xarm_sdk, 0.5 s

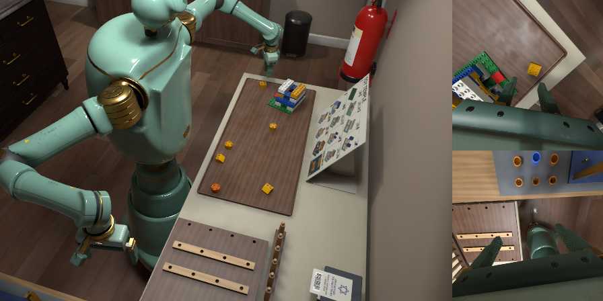R 157 -562 225, 0 0 -100, -99 -17 0, 110. L 349 574 104, 0 1 -100, -45 89 1, 44. Base. Camera 546 -927 1091, -18 68 -72, 96 28 2
right.set_servo_cartesian([157.4, -562.3, 225.3, -179.8, -0.1, -80.1])
right.set_gripper_position(850)
left.set_servo_cartesian([348.6, 573.7, 103.8, 179.5, 0.4, -153.2])
left.set_gripper_position(337)
base.move(0.0, 0.0, 0.0)

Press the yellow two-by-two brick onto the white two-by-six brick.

right.set_servo_cartesian([157.7, -562.4, 225.2, -179.8, -0.1, -80.1])
left.set_servo_cartesian([330.0, 584.3, 55.3, 179.4, -0.1, -160.3])
